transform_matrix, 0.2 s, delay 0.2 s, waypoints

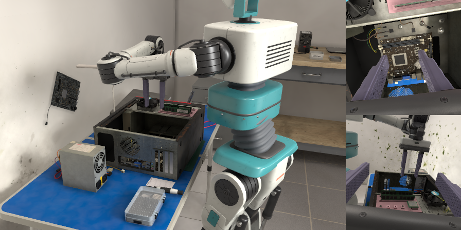R 450 -223 354, -24 97 0, 97 24 0, 128. L 421 91 238, 0 -1 -100, -92 -40 0, 58. Base. Camera -555 1032 739, 63 -68 -38, -73 -68 1
right matrix: 0.000 0.972 -0.236 0.450 0.000 0.236 0.972 -0.223 1.000 0.000 0.001 0.354; gripper: 0.128
left matrix: 0.397 -0.918 -0.002 0.421 -0.918 -0.397 -0.006 0.091 0.005 0.004 -1.000 0.238; gripper: 0.058
base: 0.000 0.000 0.000

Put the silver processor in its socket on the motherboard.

right matrix: 0.001 0.972 -0.236 0.450 -0.001 0.236 0.972 -0.224 1.000 0.000 0.001 0.353
left matrix: 0.398 -0.917 0.000 0.456 -0.917 -0.398 0.003 -0.017 -0.002 -0.001 -1.000 0.244
